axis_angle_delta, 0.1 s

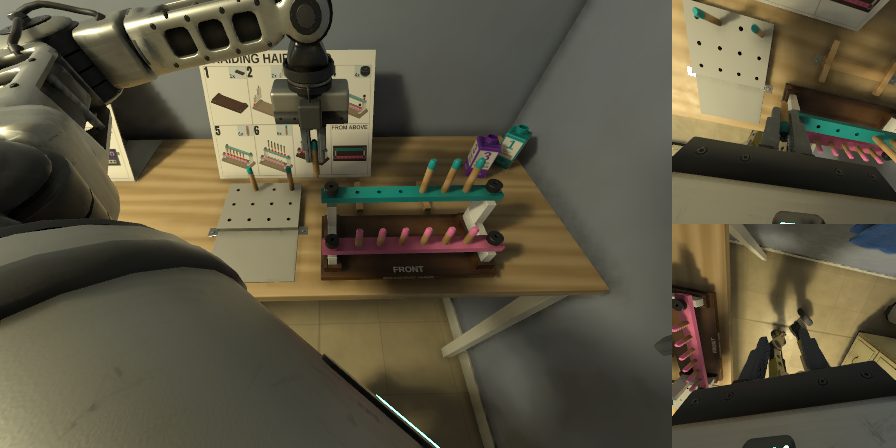R 326 -203 231, 0 0 -100, -47 -88 0, 42. L 382 305 201, 0 0 -100, 62 -79 0, 12. Base. Head 37 53. Camera 100 45 492, 49 37 -79, 60 -80 0

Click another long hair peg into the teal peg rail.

right position: 0.0 0.0 0.0
left position: 2.1 -4.4 1.9; rotation: -0.99 -0.08 -0.12 0.1; gripper: 0.0
base: 0.0 0.0 0.0
